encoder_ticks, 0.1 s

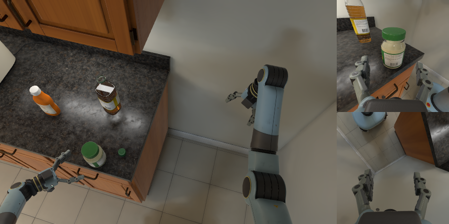R joints 57 -10 56 5 -111 -142, 621 -101 1213, 0 18 -98, 46 87 16, 95. L joints -21 44 55 154 -66 -131, 310 490 983, 77 -59 -26, -61 -79 0, 104. Torso joints 704. Camera 122 27 2039, 45 13 -88, 28 -96 0
2691,1931,2679,2104,786,430,95,1811,2551,2673,3799,1300,563,104,704

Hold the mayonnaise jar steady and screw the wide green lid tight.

2692,1931,2678,2104,787,430,95,1821,2545,2685,3785,1316,574,104,704
